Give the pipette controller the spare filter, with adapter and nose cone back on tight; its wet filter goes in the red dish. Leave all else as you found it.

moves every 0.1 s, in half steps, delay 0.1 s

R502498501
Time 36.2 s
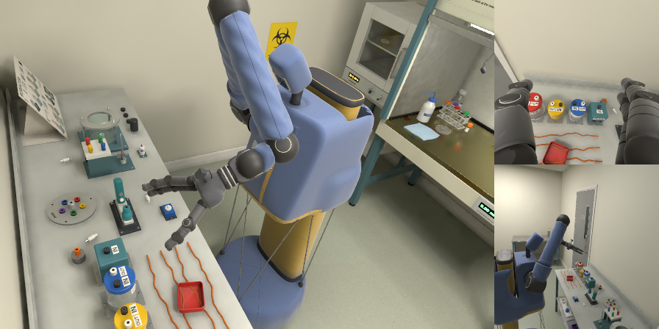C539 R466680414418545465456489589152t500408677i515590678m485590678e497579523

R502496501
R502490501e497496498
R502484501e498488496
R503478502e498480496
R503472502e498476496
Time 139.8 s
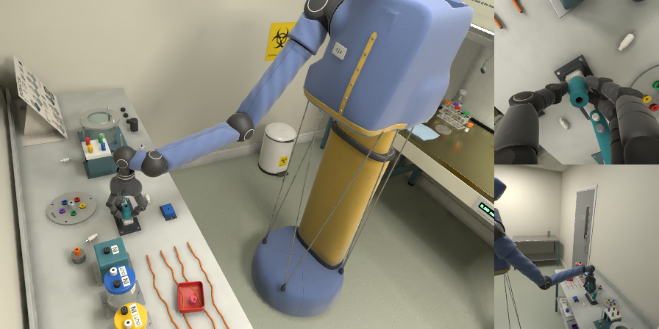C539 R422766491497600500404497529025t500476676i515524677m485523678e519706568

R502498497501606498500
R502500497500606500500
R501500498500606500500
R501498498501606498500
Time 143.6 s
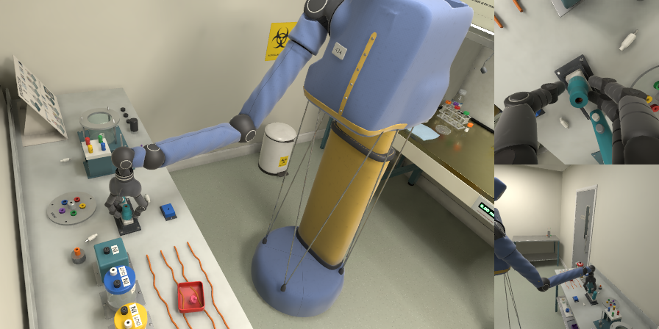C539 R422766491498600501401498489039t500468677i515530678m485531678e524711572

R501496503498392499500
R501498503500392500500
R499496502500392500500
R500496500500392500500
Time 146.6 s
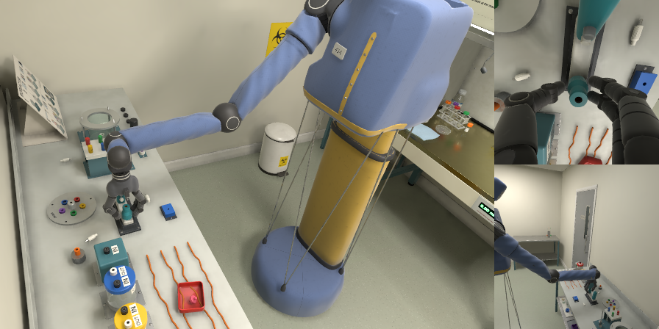C539 R421766491502600501584498554039t500468677i515530678m485531678e507694562

R507496500500504500500t500506498i500495499m500495499e503506506
R504494500500506500500t500503500i500497500m500497500
R506496501500514500500t500505500i500495500m500495500
R504494500499528502500t500499500i500501500
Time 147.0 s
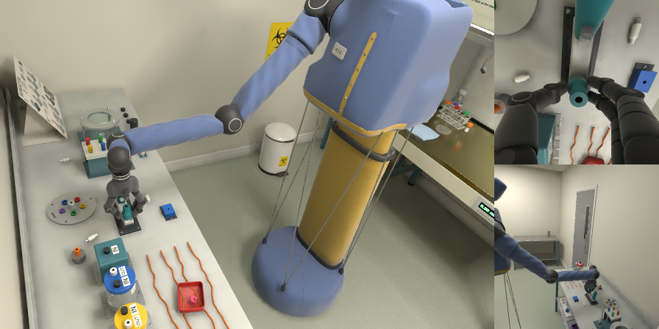C539 R421766491502600501587497550030t500473676i515526678m485526678e509695562

R504496500499560502500t500502499i500498499m500499499
R503496502500592500500t500511496i500492497m500493497
R505496503500606500500t500520493i500486496m500487496
R504496505499610502500t500522492i500483495m500484495
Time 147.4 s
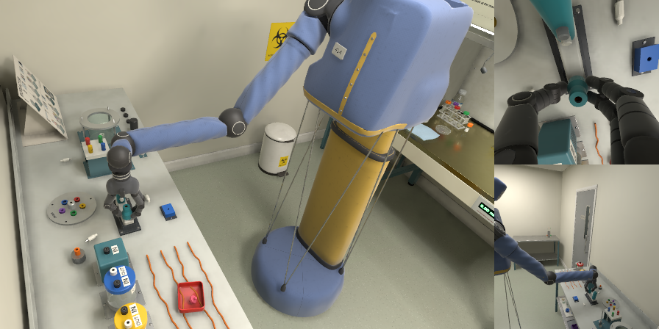C539 R421766491503600500600497501027t500475676i515524678m485524677e516701563

R505496503501610503500t500521492
R505496503502610501500t500521492i500483494
R505498503500610500500
R504498500499610502500
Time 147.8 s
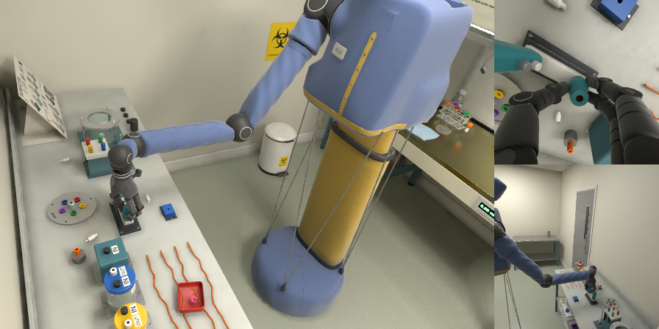C539 R421766491502600499569498428025t500476676i515524678m485523677e522707566

R506496501501610503500
R506496501502610501500
R504496500500610500500
R505496499499610502500
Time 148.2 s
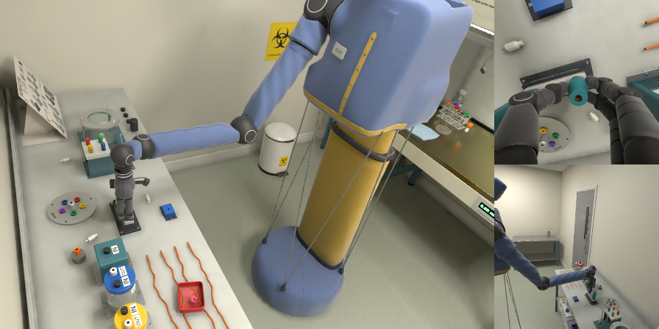C539 R422766491501600498495498400025t500476676i515523678m485523677e526711570

R507496500502608501500
R505496499502608501500
R506496497502610501500
R506496497502610501500
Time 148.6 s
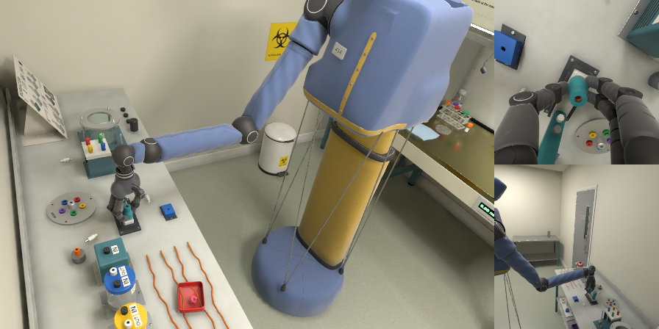C539 R422766491499600498424498435025t500476676i515524678m485523677e526712572

R505496496500610500500
R504496498500610500500
R504496498501610498500
R502496497501610498500
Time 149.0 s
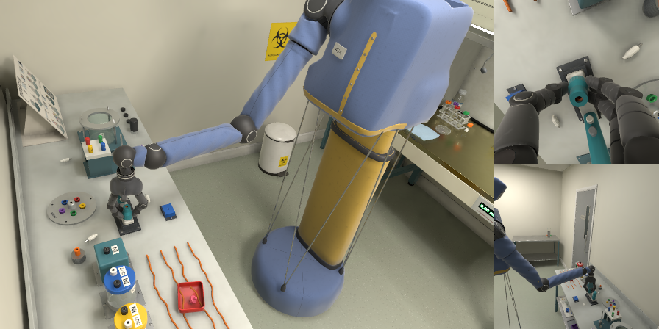C539 R422766491498600500401498511025t500476676i515524678m485523677e523710572

R502496497501610498500
R502496497502610501500
R502496497502610501500
R501496498501610498500
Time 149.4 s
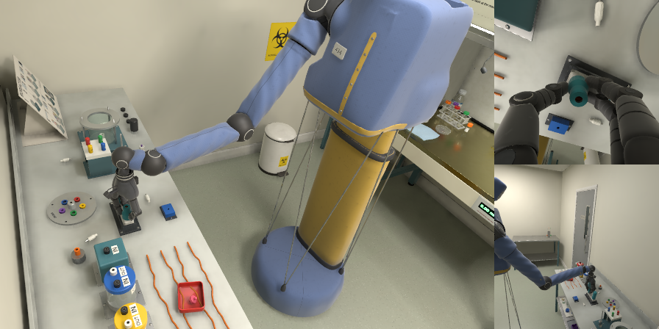C539 R422767490498600501440498580025t500476676i515524678m485523677e519706568

R501496498501610498500
R501496498501610498500
R500496500500610500500
R500496500500608500500
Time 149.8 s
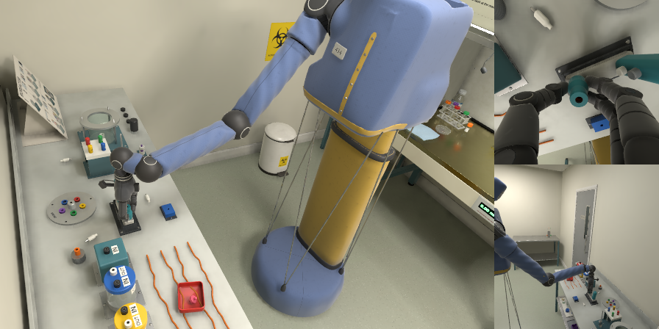C539 R422767490501600501518499598025t500476676i515524678m485523677e515699561

R501496503503608499500
R501496503501606498500e490452443
R503496502501586498500
R503496502503562499500
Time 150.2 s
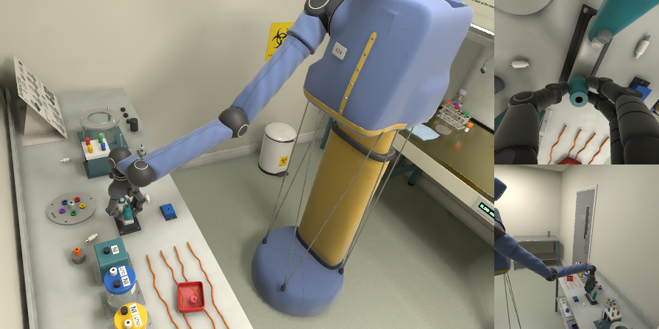C539 R421767490502600500582499557025t500476676i515524677m485523677e512692552

R505496503503534499500
hold
R505496503
hold
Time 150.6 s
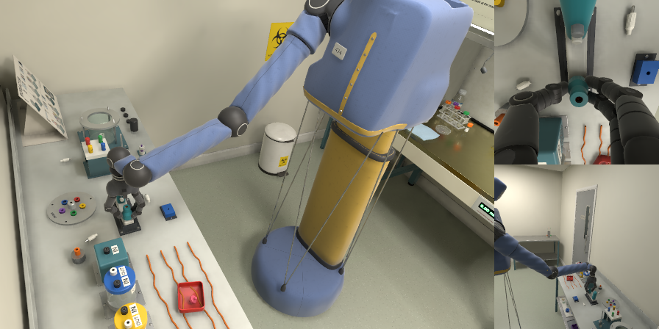C539 R421767490502600501592497539025t500476676i515524677m485523677e512691552

Rt500516494i500487496m500489496
Rt500505498i500496499m500496499e506506501
R505496503499498502500t500499500i500501500m500501500
R505496503500494500500t500498500i500502500m500502500e506512506
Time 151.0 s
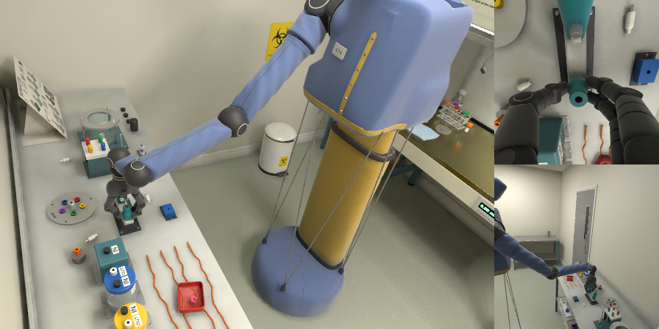C539 R421767490502600501592498538027t500474676i515524678m485524678e512692553

R506496501500490500500t500497500i500503500m500503500e504508505
R504496500500478500500t500497500i500504500m500504500e504504500
R503494502500462500500t500496500i500505500m500505500
R503494502500432500500
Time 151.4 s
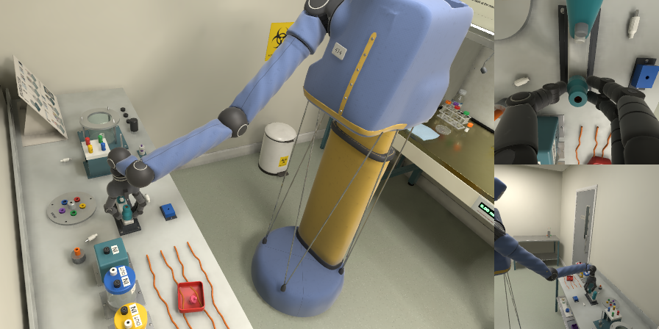C539 R421767490502600502585497553035t500470676i515528678m485528678e512694556

R504494500499406502500
R504494500499394502500
R506494501500392500500
R504494500498390499500
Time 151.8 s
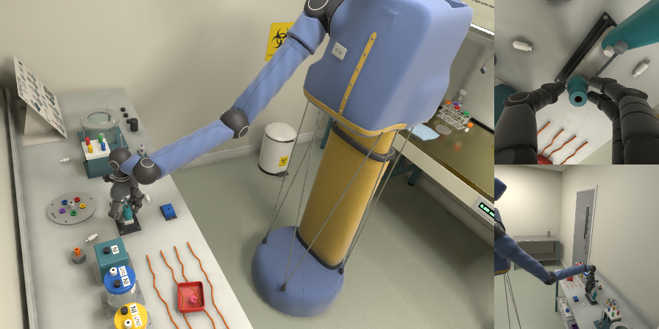C539 R421767490501600503527497596039t500468676i515530678m485530678e515701564

R505496499497392501500
R507498500497392501500
R504496500499392502500
R503496502500392500500
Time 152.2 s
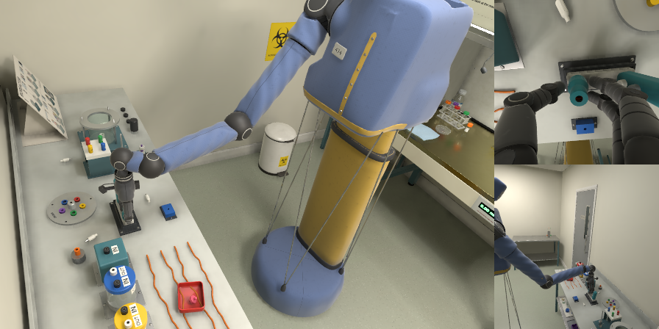C539 R422767490499600502448497585039t500468676i515531678m485530678e519707569

R503496502500392500500
R505498503498392499500
R503496502497392501500
R503496502497392501500
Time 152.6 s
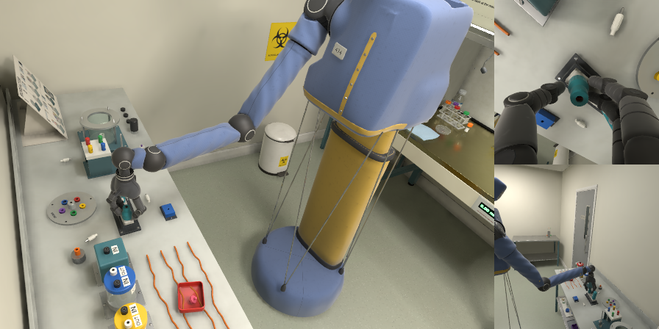C539 R422766491498600501402498521039t500468676i515531678m485530678e524711572

R503498502500392500500
R501496503500392500500
R499496502500392500500
R501496503500392500500
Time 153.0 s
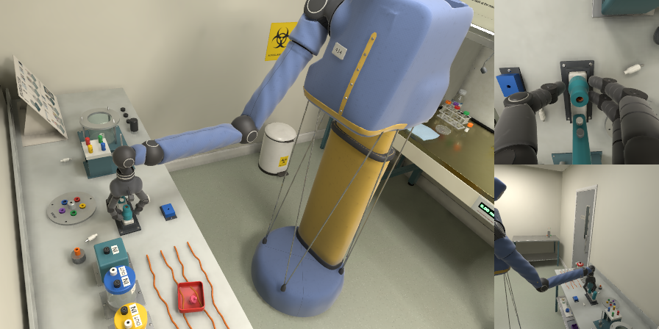C539 R422766491498600499417498444039t500468676i515531678m485530678e526712572

R501496503500392500500
R500496500500392500500
R500496500500392500500
R500496500500392500500
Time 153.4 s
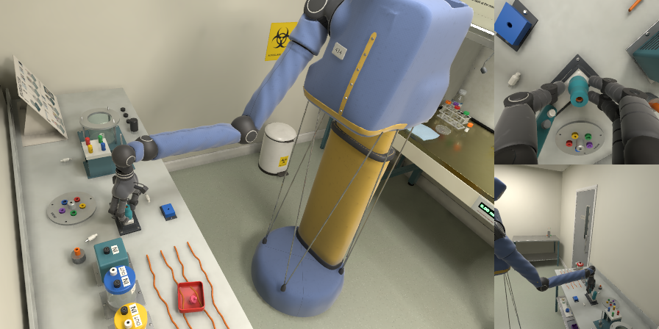C539 R422766491499600498484498401039t500468676i515531678m485530678e525710570

R500496500501392498500
R501496498501392498500
R501496498500392500500
R501498498500392500500
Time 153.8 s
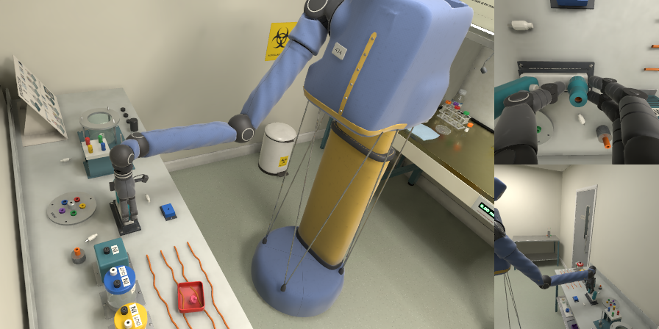C539 R421766491501600498560498420039t500468676i515531678m485530678e521706566

R501496498501392498500
R499494497501392498500
R501496498500394500500e442452491
R504496498500392500500
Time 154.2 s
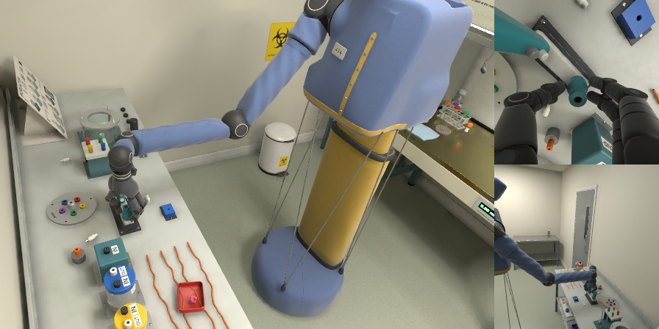C539 R421767491501600500599499488039t500468676i515531678m485530678e513699563

R504494498501396498500
R504494498501414498500e459466503
R504494500501440498500e481486505
R507494500501468498500
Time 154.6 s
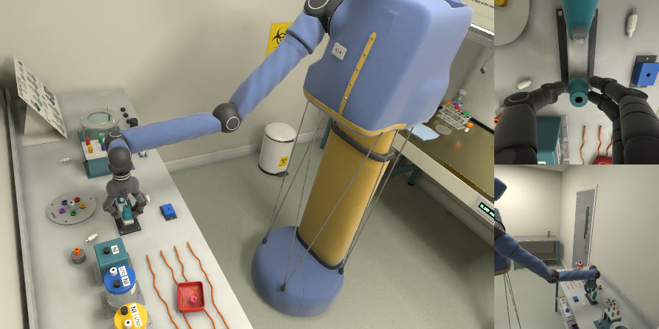C539 R421767491502600501587498549039t500468676i515531678m485530678e507694562

hold
hold
hold
Rt500508500i500492500m500493500e495502509
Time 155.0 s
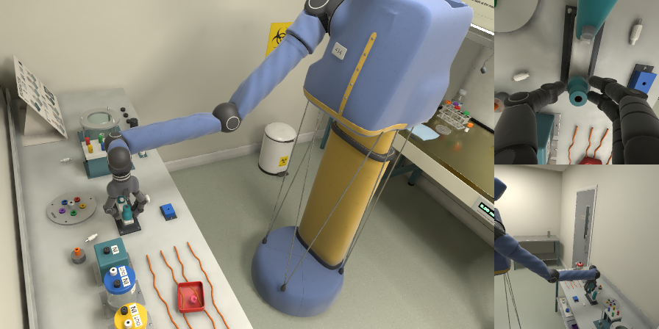C539 R421766490502600501584497553039t500468676i515531678m485530678e506693562

R503496499499504502500t500502500i500499500m500499500
Rt500509498i500494499m500494499e501506510
R502494501500506500500t500505500i500496500m500496500
R504494500500514500500t500504501
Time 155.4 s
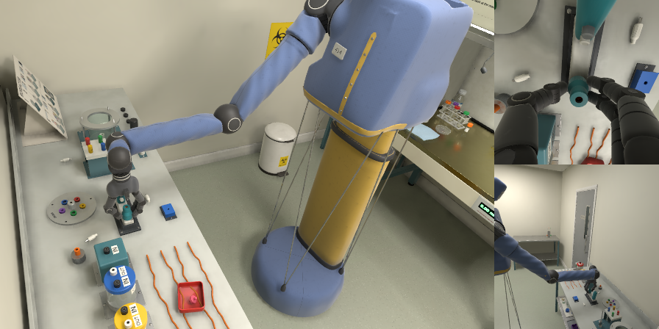C539 R421767490502600501586498551028t500475676i515526678m485525677e508695562

R504494500500528500500t500501500i500499500m500499500
R504496500500558500500t500510496i500493498m500493498
R503496502500588500500t500518492i500487495m500487495
R505496503499602502500t500521491i500484494m500485494
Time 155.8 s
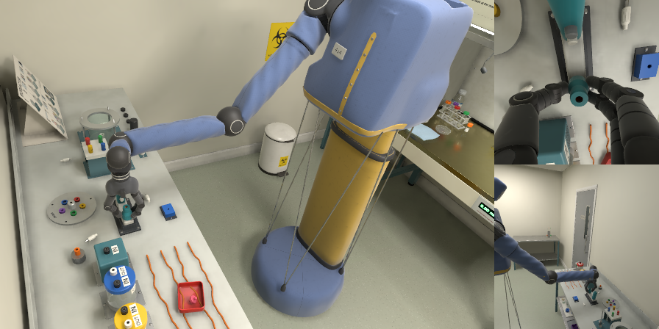C539 R421767491503600500599497512026t500476676i515525678m485524677e513699562

R505494503501606503500t500521492i500483495m500484495
R505496503502606501500
R506496501500606500500i500484495
R504496500499604502500
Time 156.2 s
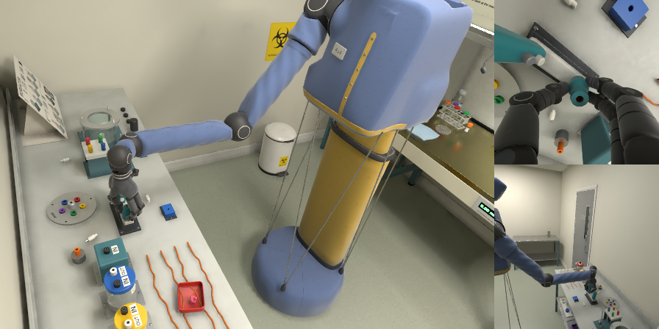C539 R421766491503600499579497439025t500476676i515524678m485523677e520705565

R504496500501604503500
R504496500501606503500
R505496499499606502500
R505496499499606502500
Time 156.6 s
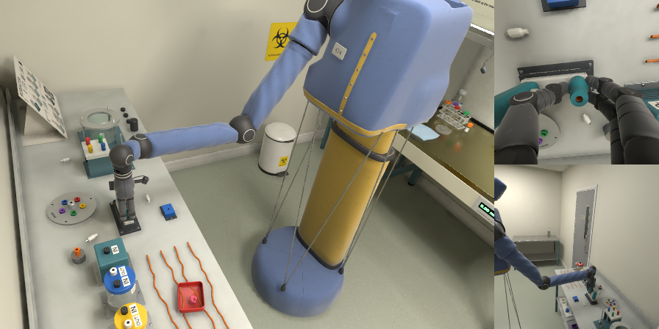C539 R421767491501600498513498401025t500476676i515524678m485523677e524710569

R505496499502606501500
R505496499502604501500
R506496497500604500500
R506496497499606502500
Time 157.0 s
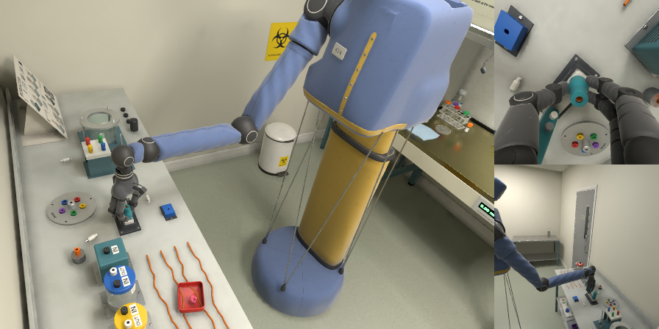C539 R422767491500600498440498420025t500476676i515524678m485524677e526712571

R505496496502606501500
R505496496502604501500
R503496495500604500500
R502496497500604500500
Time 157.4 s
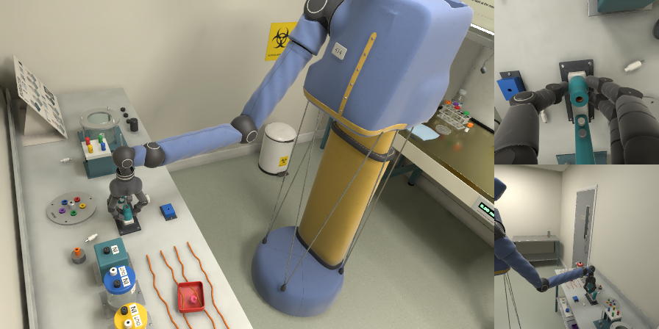C539 R422767491498600499401498486025t500476676i515524678m485524677e525711572

R502496497500606500500
R502496497502606501500
R502496497502604501500
R501496498500604500500
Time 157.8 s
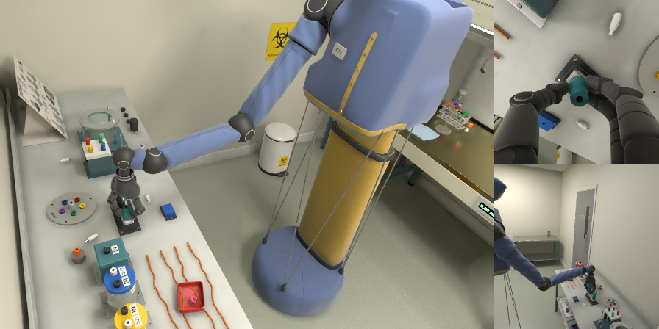C539 R422767490498600501420498560025t500476676i515524678m485524677e521708570

R501496498500604500500
R501496498501604498500
R499496497501604498500
R501496498500604500500
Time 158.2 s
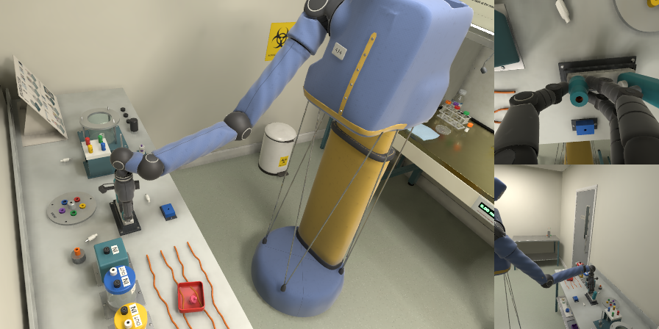C539 R422767490500600502485499599025t500476676i515524678m485524677e517703565

R500496500502604501500
R502496501501604498500
R501496503501604498500
R502496501500594500500e496470463
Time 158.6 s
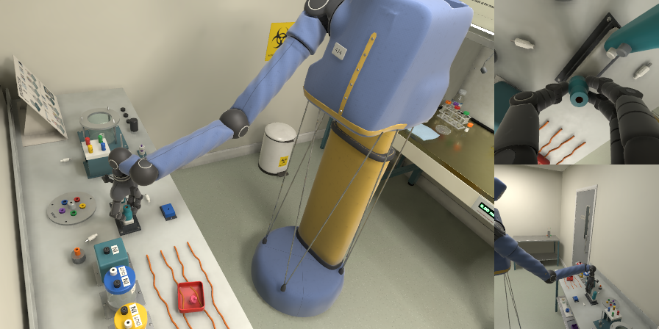C539 R421767490501600501559498581025t500476676i515524678m485524677e513695557

R503496502502582501500e502490485
R503496502502566501500e503498495
R503496502500548500500e505500496
R503496502500526500500
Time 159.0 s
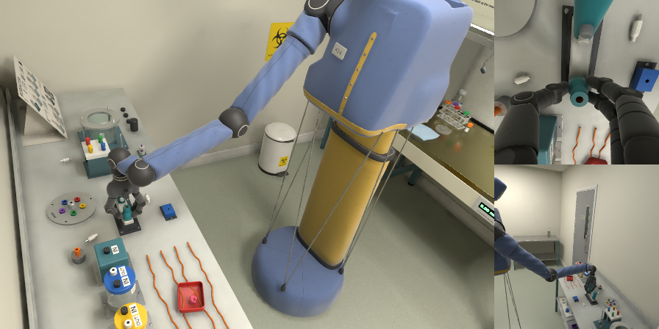C539 R421767490502600501591498542025t500476676i515524678m485524677e513695557

hold
R504496500500502500500
hold
R506496501500504500500
R506496501500516500500e503500495
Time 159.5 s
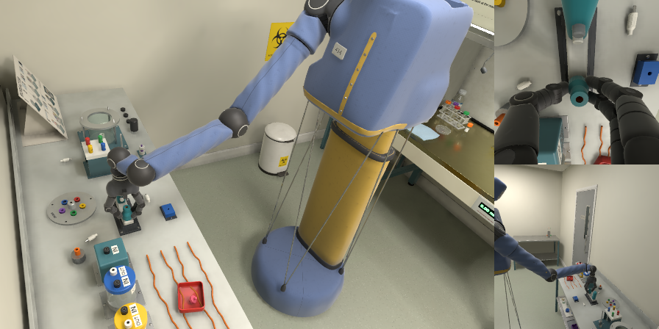C539 R421767490502600501592498539025t500476676i515524678m485524677e513695556

R503496502500526500500e505502496
R506496501500530500500e506500494
R506496501500530500500e507498492
R507496500500520500500
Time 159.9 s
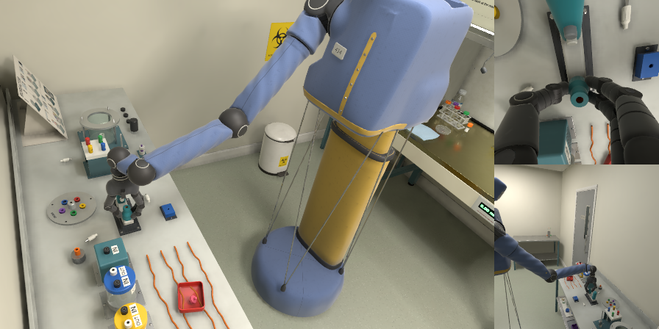C539 R420767491502600501597498524025t500476676i515522677m485525678e513696558

R506496497
Ri500488495m500482494
R506496497
Rt500516494i500491497m500486496
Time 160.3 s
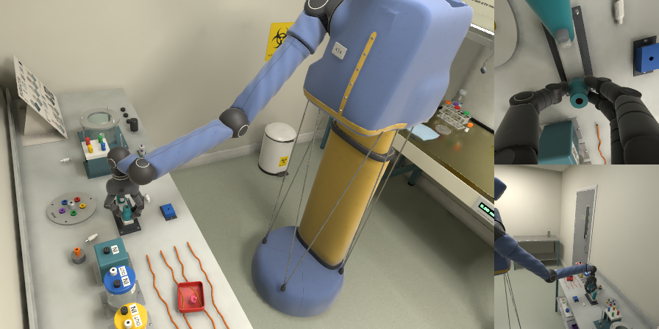C539 R420767491502600501598498518025t500476676i515521677m485525678e513696558

Rt500506498i500497499m500495499
R506494497t500499500i500501500m500501500e505502496
Rt500498500i500503500m500502500e504506500
Rt500498500i500504500m500503500
R504492498t500497500i500504500m500505500
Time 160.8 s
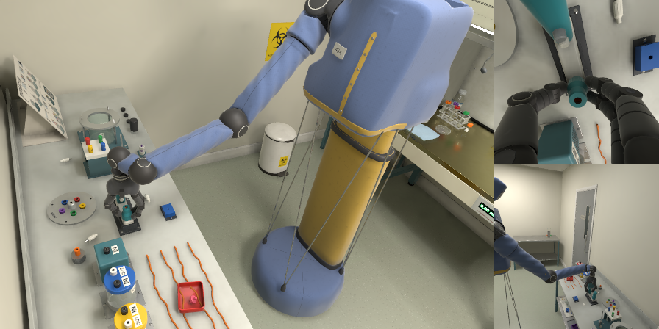C539 R421767491502600501598498517031t500472677i515524677m485527678e513697559

R504490498t500488499i500514500m500512500
R503480499t500477499i500521500m500519500
R502466501t500474500i500526501m500524500
R501444503496492502500t500474500i500527500m500527500e484508535
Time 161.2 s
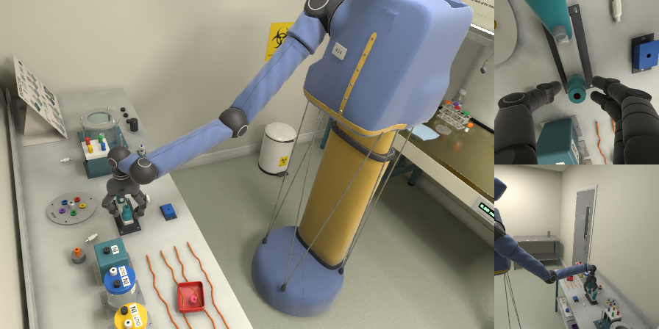C539 R421764490502600501598498518070t500452676i515544678m485545678e511697562

R502428504494482506500t500480500i500523500m500522500e488518551
R506414506492454518500t500488500m500513500
R508406502488426528500
R512408503489408538500
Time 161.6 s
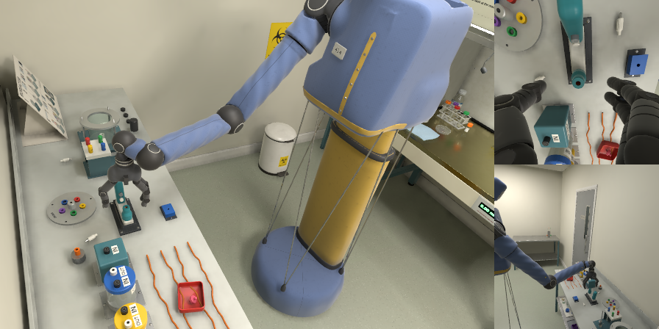C539 R421747491491599494587511548110t500433677i515566678m485566679e511704576

R511410502492404544500
R510416503496410546500
R508420502501420545500
R505432503504442537500
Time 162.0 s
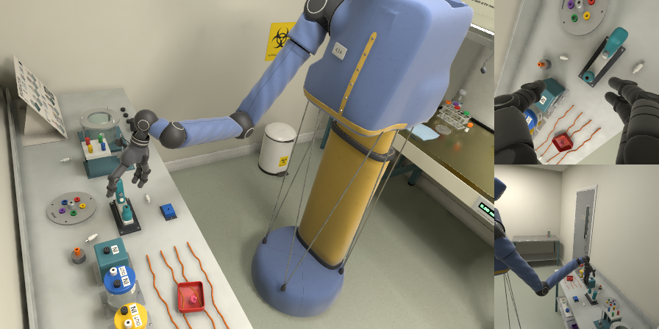C539 R422729491469592477533533588111t500432677i515566678m485566679e525716583

R503442502504464525500
R502456501501480514500
R503470499
R504484498
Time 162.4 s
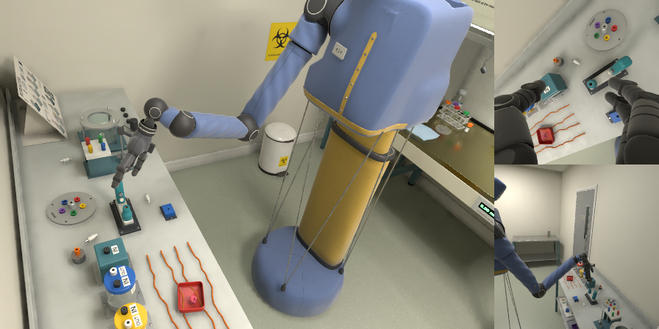C539 R422720491463589472513535593111t500432677i515566678m485566679e527717585

R503490499
hold
hold
hold
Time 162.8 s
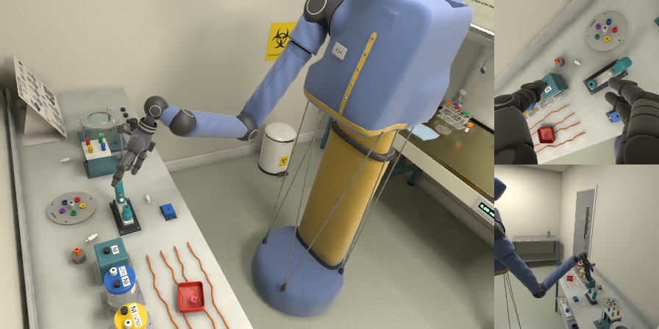C539 R422719491463588472513535593111t500432677i515566678m485566679e527717585

hold
hold
R503498499
hold
